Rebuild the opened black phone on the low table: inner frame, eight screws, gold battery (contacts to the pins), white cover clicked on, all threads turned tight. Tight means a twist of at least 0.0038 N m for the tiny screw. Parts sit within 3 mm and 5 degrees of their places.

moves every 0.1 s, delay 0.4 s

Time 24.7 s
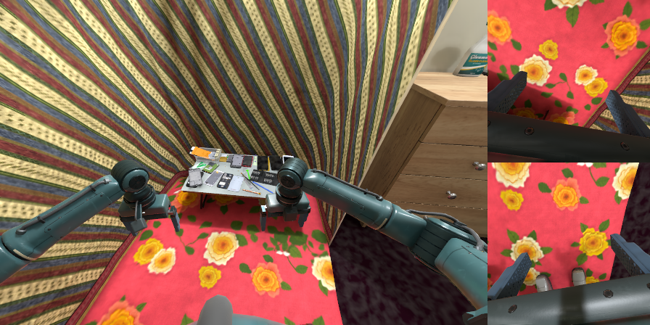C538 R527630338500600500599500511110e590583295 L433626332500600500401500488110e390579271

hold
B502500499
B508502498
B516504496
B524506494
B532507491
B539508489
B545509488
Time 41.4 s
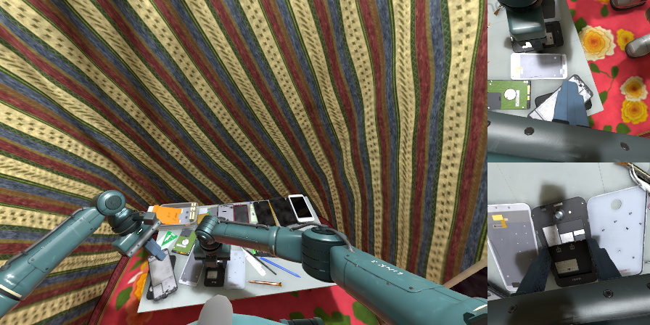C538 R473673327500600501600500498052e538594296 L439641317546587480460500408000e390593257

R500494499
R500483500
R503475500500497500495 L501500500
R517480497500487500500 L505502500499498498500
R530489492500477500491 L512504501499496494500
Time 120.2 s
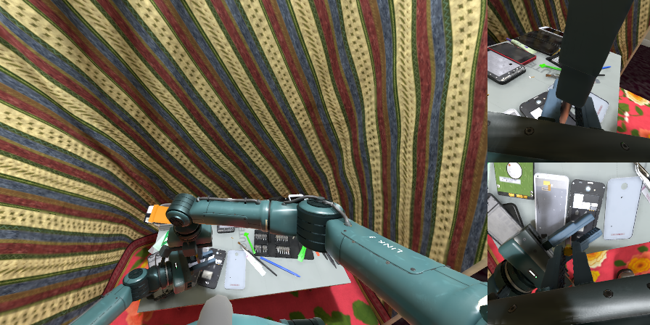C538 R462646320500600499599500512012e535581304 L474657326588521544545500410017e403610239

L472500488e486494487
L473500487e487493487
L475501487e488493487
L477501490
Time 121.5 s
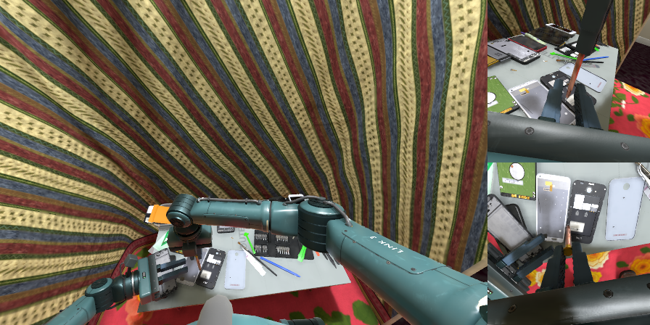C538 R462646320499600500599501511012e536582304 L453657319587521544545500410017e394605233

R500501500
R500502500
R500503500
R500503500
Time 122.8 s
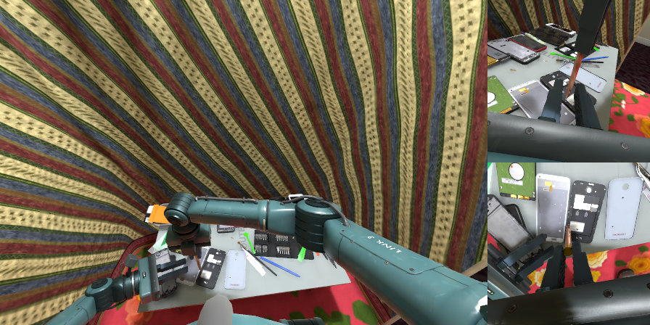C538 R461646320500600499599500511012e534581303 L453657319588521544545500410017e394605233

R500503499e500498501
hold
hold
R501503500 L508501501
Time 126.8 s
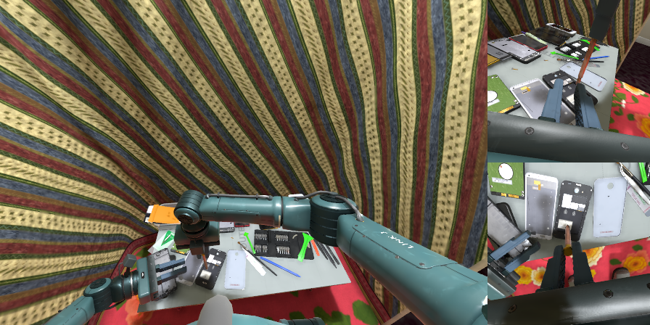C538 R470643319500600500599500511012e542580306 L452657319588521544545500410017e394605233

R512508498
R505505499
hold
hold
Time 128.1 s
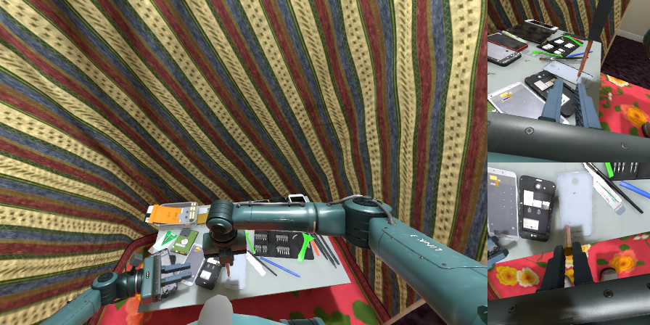C538 R486648316501600499599499511012e560583305 L458657315594521528528500404017e395605237

R502499501
R501498500 L500500500
R500496500
R499493500
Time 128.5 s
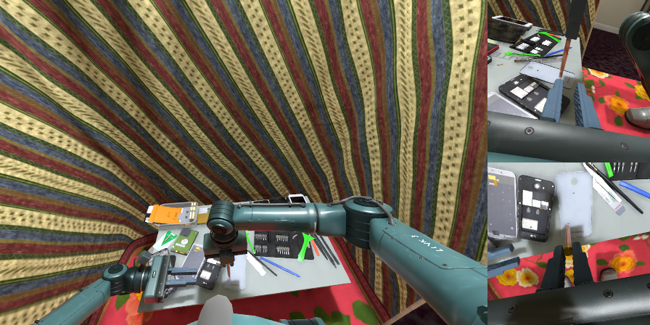C538 R486648316501600499599499512012e560583305 L462657311597521511511500401017e397605243

R495492498
R488493494
R478495489
R472497486
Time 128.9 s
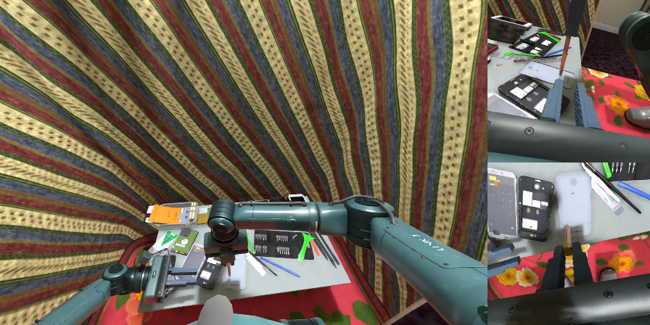C538 R487647316501600499599499512012e561583305 L463657311597521511511500401017e397605243

R473499486
R478500489
R487502493
R496504498
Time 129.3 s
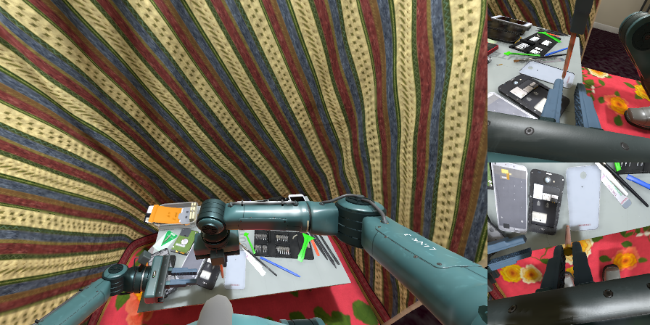C538 R480644312501600499599499512012e556582306 L462657311597521511511500401017e397605243

R500503500
hold
hold
R502501499
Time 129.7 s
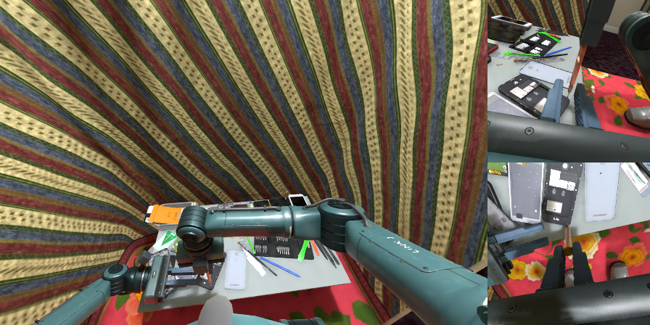C538 R472644308501600499599499511012e547584305 L463657311597521511511500401017e397605243

R503502499e502498502
R502503499
R501502500
hold
R500501501
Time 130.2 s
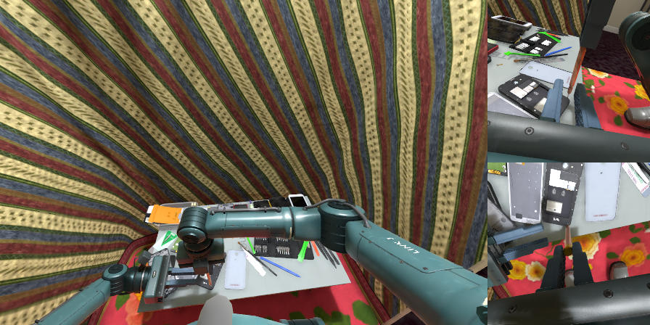C538 R472645308501600499599499512012e547584304 L462657311597521511511500401017e397605243

R500501500
hold
hold
hold
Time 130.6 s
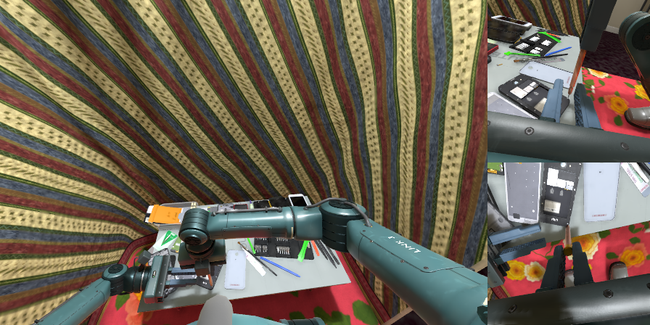C538 R473646308501600499599499512012e548584305 L462657311597521511511500401017e397605243

R501502500 L510499498
R501504499 L519499496
R501505499 L521499496e503502500
R501506499500500499500 L519499498e503501501
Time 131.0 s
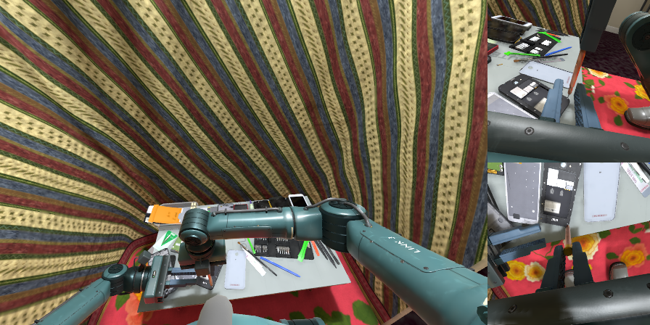C538 R473646308501600499599499512012e548584305 L462657311597521511511500401017e397605243

L516499498e503502500
R502506499 L514500497
L519500499
L525500501
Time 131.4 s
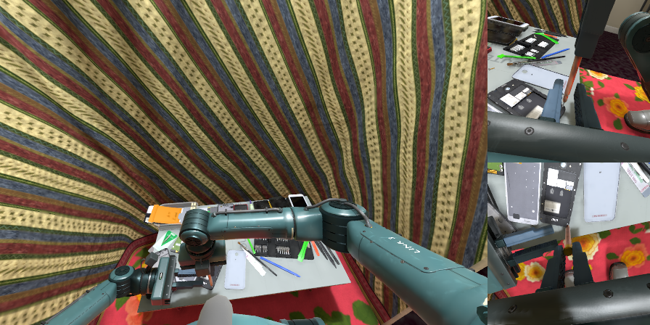C538 R473646308501600499599499512012e548584305 L469657309597521511511500401017e398606242

L528500502
L527500503
L516500507
L503500510
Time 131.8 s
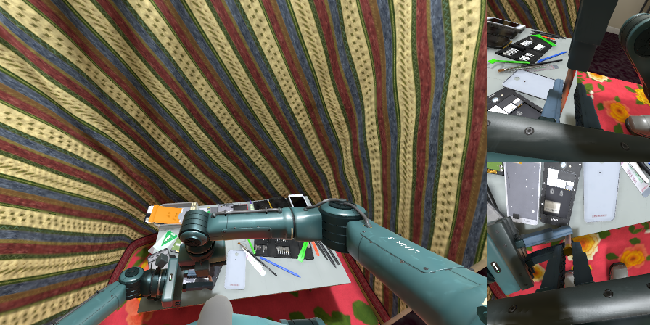C537 R474644310501600499599499513012e549582308 L477655311597521512512500401017e402605244

L487500507
L476501501
L469501500
R502506498 L471500498
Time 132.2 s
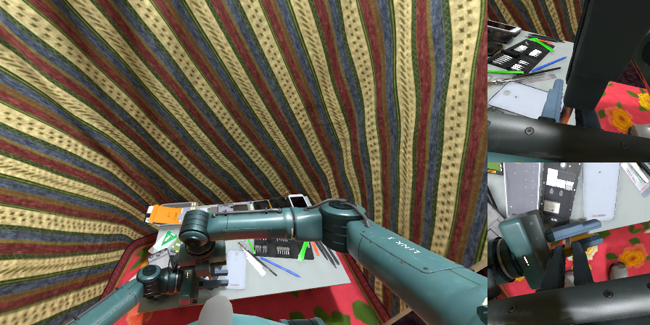C537 R474644310501600499599499513012e549582308 L487655313597521512512500401017e407607247

R501506498499500500500 L481500493
L495500490e492497493
L512500493e499501498
L523500499e507504503
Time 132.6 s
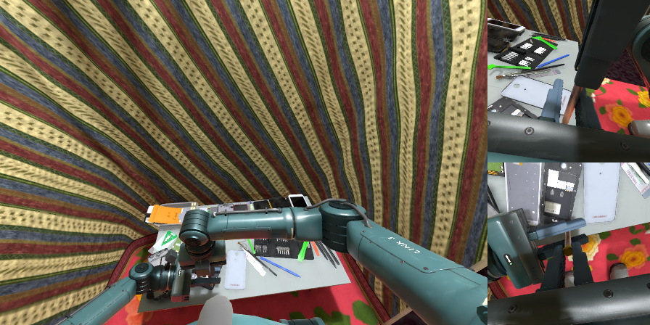C537 R474644311501600500599499512012e549582308 L480655314597521512512500401018e404606246

L529500501
R501506500500500500500 L528500502
L517500507
L504500510
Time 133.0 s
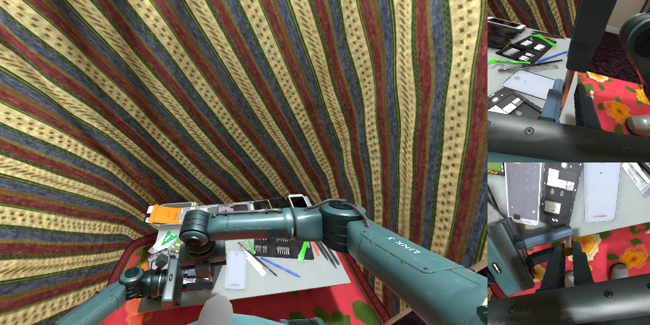C538 R473646308501600500599500512012e548584305 L476657309597521512512500401018e400607242

L488500507
L476501501
L470501499
R502506498 L472500498
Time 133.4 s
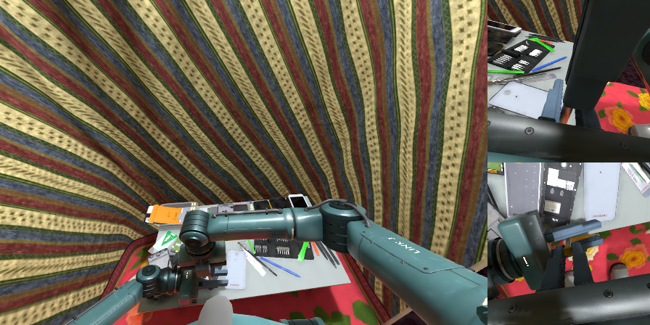C538 R473646308501600500599500512012e548584305 L486657310597521511511500401017e405609245

L483500493
R501506498499500500500 L495500490
L512500493
L523500499
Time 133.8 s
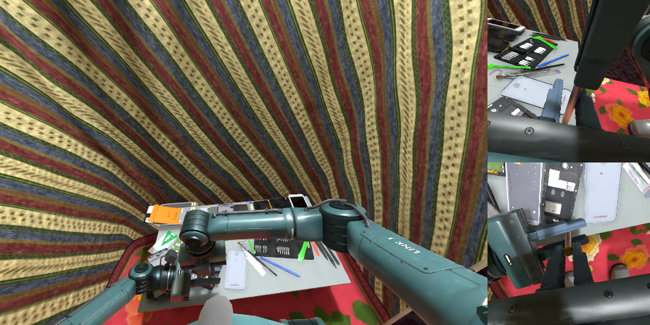C538 R473647308500600500599500512012e548584305 L478657311597521511511500401017e402608245

L529500501
R502506500500500500500 L528500502e511505509
R501506500 L517500507
L503500511
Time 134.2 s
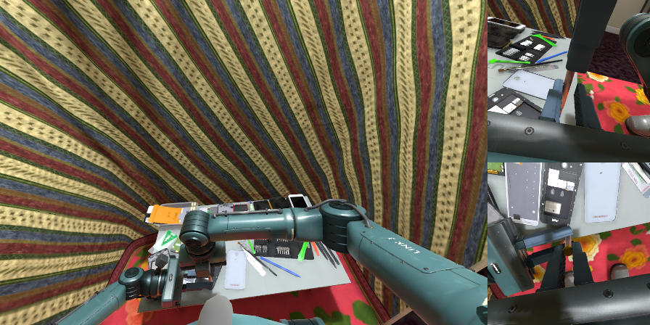C538 R473647308500600500599500512012e548584304 L476657309597521512512500401018e400607242

L488501507
L477501501
L469500499
L469500499
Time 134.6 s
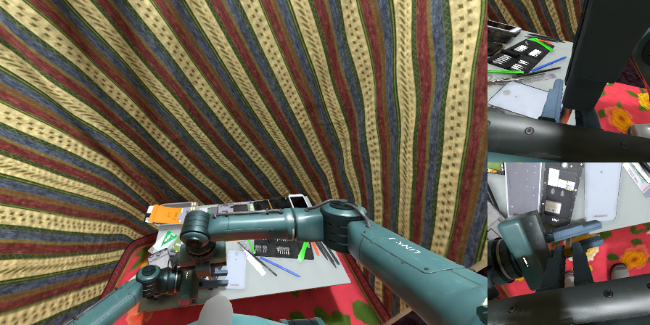C538 R473647308500600500599500512012e548584304 L486657310597521511511500401017e404609245

L471500497
L471501497
L473500499
L477500501
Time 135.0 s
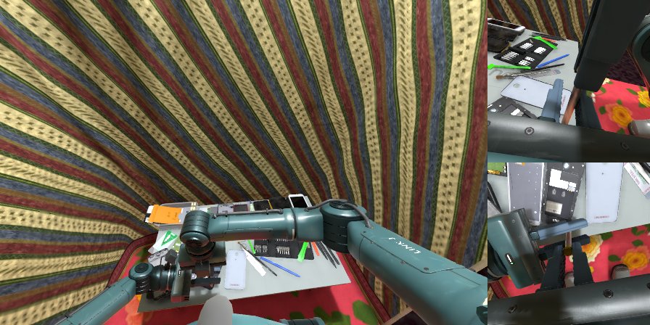C538 R472647308499600501599501512012e548584304 L479657311597521511511500401018e402608245

L487500502
hold
L500501500
hold
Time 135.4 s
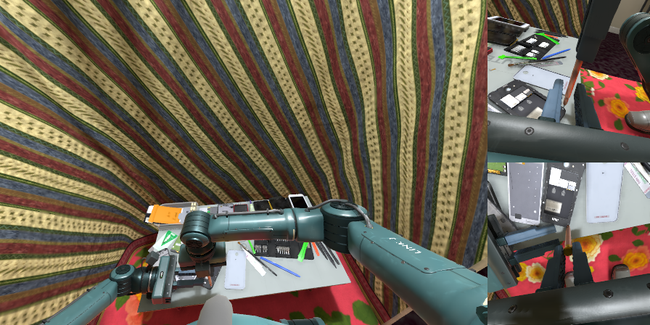C538 R473647308499600501599501512012e549584304 L467657310597521511512500401017e398605242

hold
R500502500
R499498502498500498500
R498498502
R498499501
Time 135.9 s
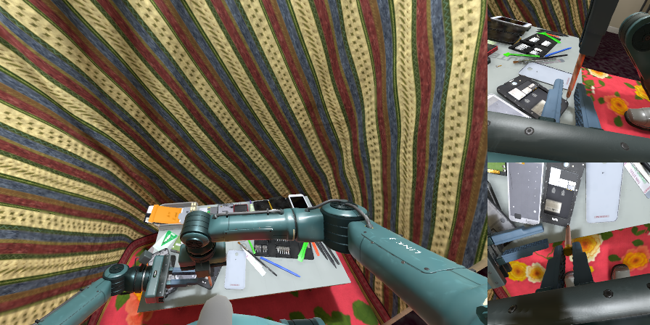C538 R473647308499600501599501512012e549584304 L463657311597521511511500401017e397605243

R499501501
R500502500
R500503499
R501503499
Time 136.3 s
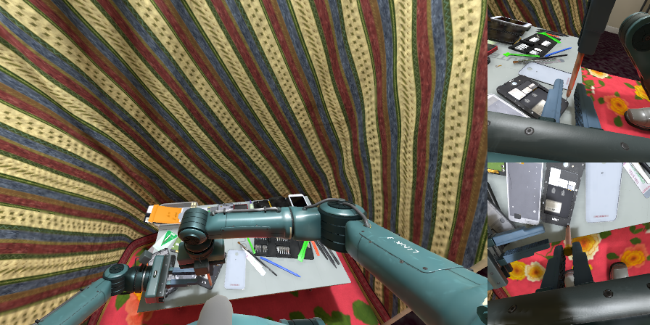C538 R472646308501600499599499512012e547584304 L463657311597521511511500401017e397605243

hold
hold
R500500500
R500498501
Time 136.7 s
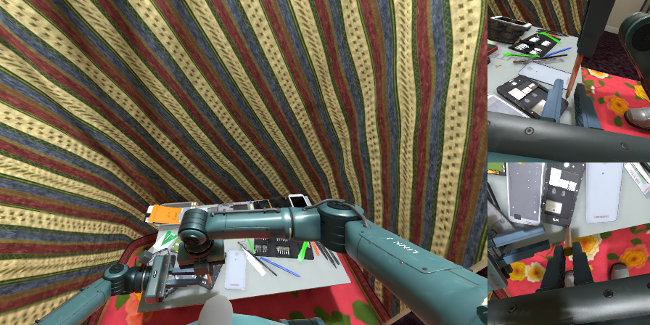C538 R472646309501600499599500512012e547584304 L463657311597521511511500401017e397605243

hold
R501499500
R501501499
R501502500
R500503500
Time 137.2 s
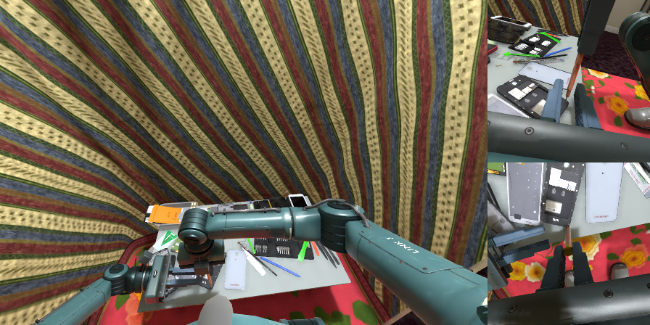C538 R472646309501600499599500512012e547584304 L463657310597521511511500401017e397605243

R501503500
hold
hold
hold
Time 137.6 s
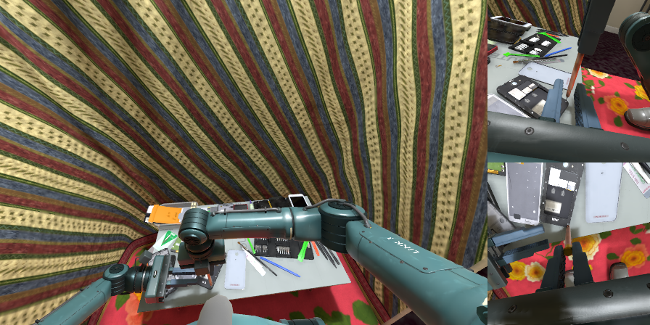C538 R472646309501600499599500512012e547584304 L463657311597521511511500401017e397605243

R500500500
R500498500
R500498500
hold
R500501500
R500502500
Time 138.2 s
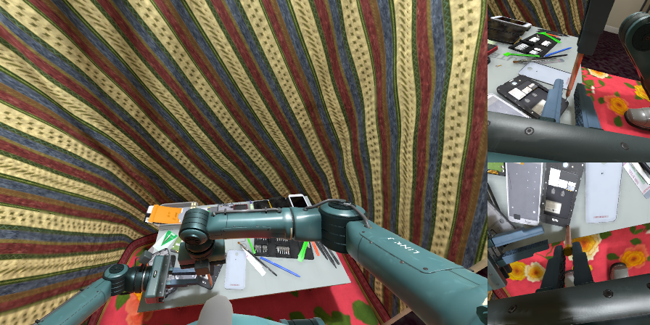C538 R473646309500600499599500512012e548584304 L463657311597521511511500401017e397605243

R500503499
hold
R500502499
hold
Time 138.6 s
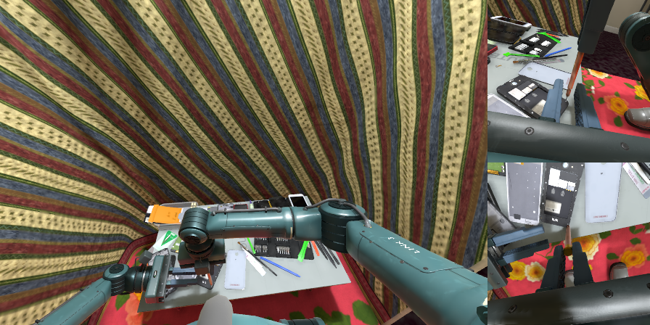C538 R473646309501600499599500512012e548584304 L463657311597521511511500401017e397605243

hold
R501503500 L508501499
R501504500 L516501498
R501504500499501500500 L519501497
L517500498e503501501
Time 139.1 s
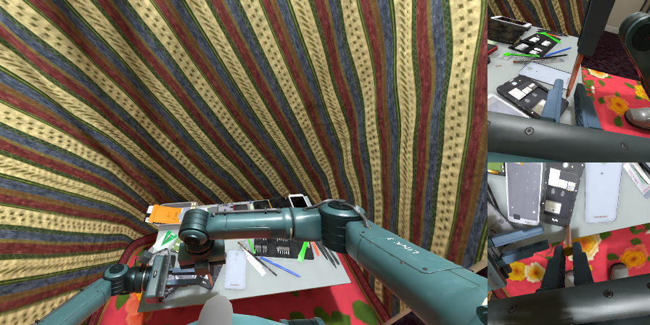C538 R472646309501600499599499512012e547584304 L463657311597521511511500401017e397605243

L515500497e501501501
L514500496
L519500498
L525499501
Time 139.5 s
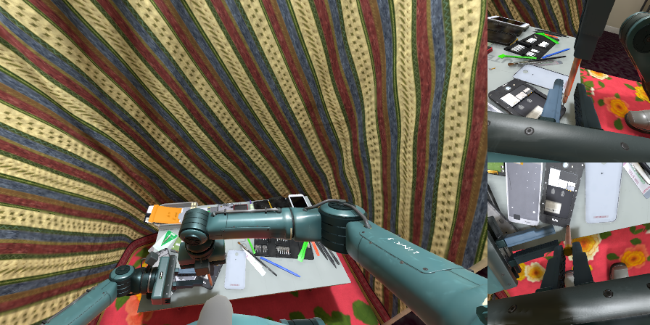C538 R473647309501600499599500512012e548584304 L469657310597521511511500401017e399606242

L530500502
L529500503
L517500507
L503500510
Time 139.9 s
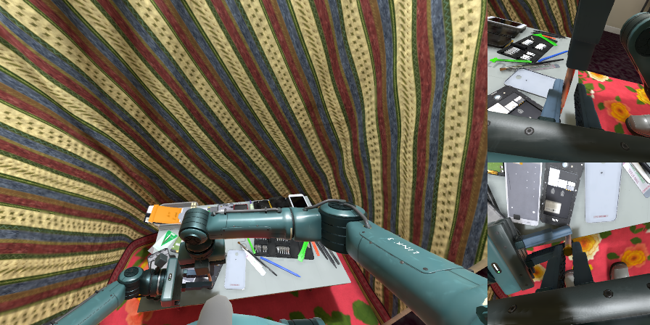C538 R473646309501600498599500511012e548584304 L475657309597521512512500401018e400607242

L487500507
L476500501
L470501499
L469501498
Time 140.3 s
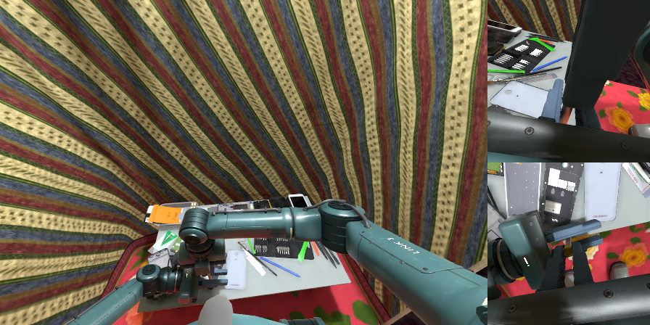C538 R473646309501600498599499511012e547584304 L486657311597521511511500401017e405609245

L471500497
L474500496
L475500498e490493499
L478501501
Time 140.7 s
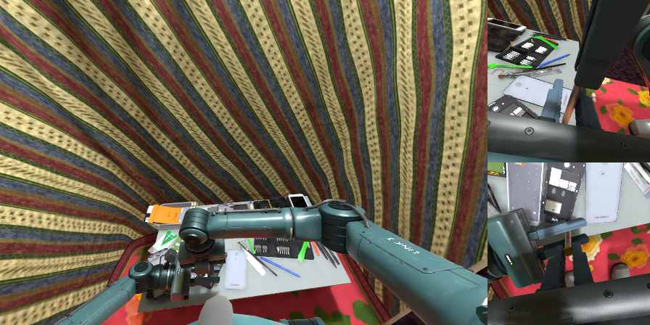C538 R472646309500600499599500511012e548584304 L478657312597521511511500401018e402608245

L486500502
hold
hold
hold
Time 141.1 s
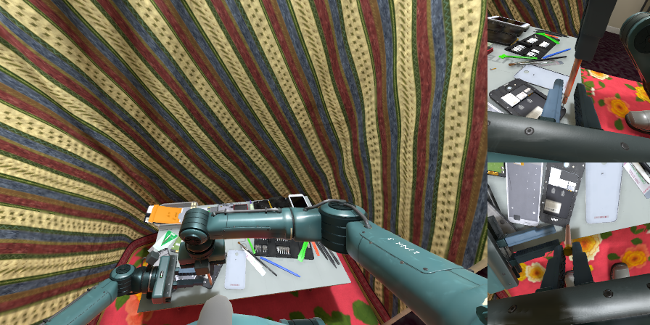C538 R472647309500600499599500511012e548584304 L466657310597521511511500401017e398605243

R501500500
R500497501498500499500
R498497501
hold
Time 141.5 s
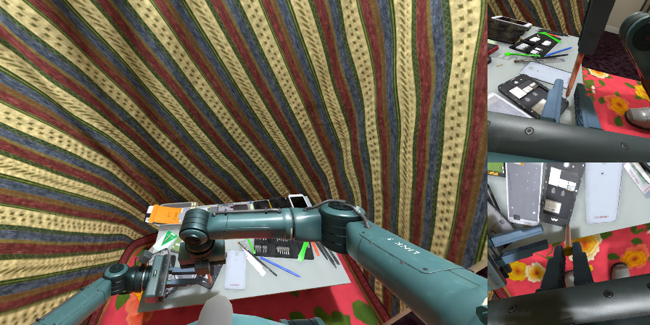C538 R472647309500600499599500511012e548584304 L463657311597521511511500401017e397605243

R499501499
R500502499
R500503499
hold
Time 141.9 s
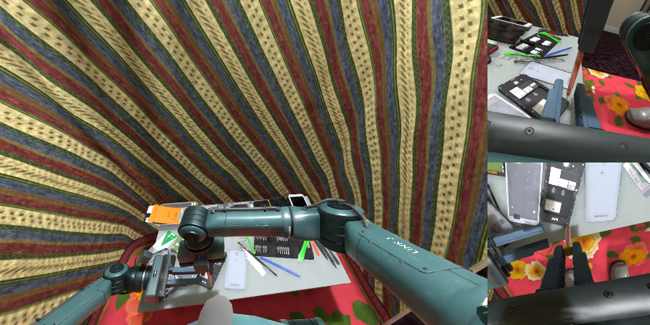C538 R472646309501600497599499511012e547584304 L463657311597521511511500401017e397605243

R501502500
hold
hold
hold
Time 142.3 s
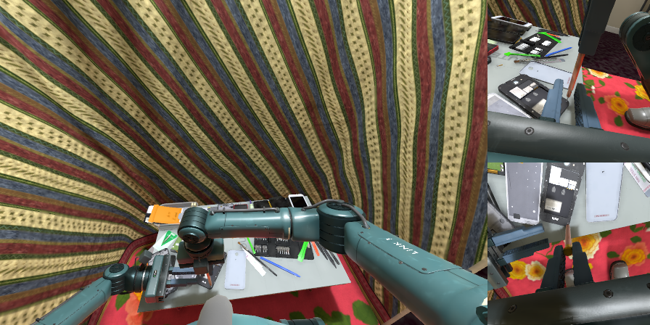C538 R472647309501600497599499511012e547584304 L463657311597521511511500401017e397605243

R501503500 L508500498
R501504499 L516500496
L519500496
L517501497
L515500496
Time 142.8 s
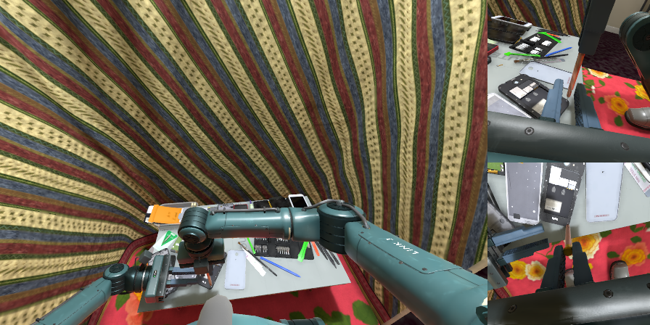C538 R472647309501600497599499511012e547584304 L463657311597521511512500401017e397605243

L513500496
L518500498
L525500501
L530500502
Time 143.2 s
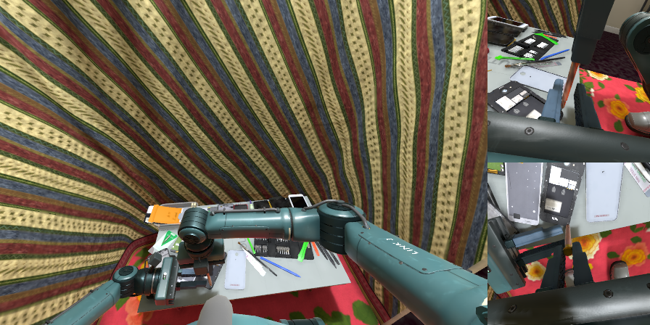C538 R472647309501600497599499511012e547585304 L471658309597521511511500401017e399606242

L529500503
L517500507
L503500510
L487500507
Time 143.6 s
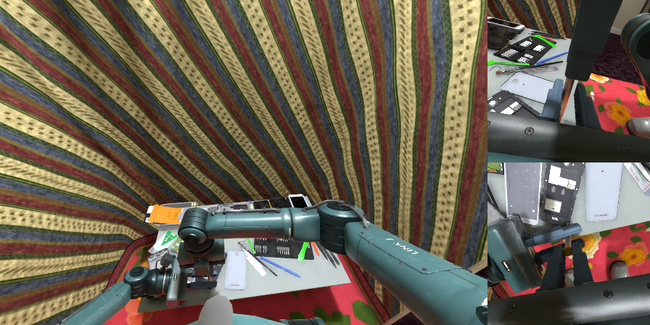C538 R472647308501600497599499511012e547585304 L479658309597521511512500401017e401608243

L476500501e488494500
L470500499
L470500498
L471500497
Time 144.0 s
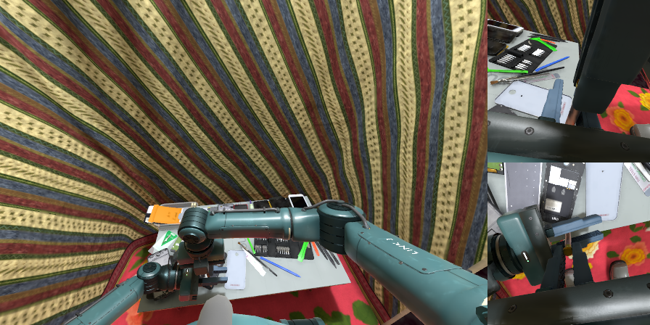C538 R472647309501600497599499511012e547584304 L485657312597521511511500401018e406610246

L472501496
L475500498
L478500501
L486501502
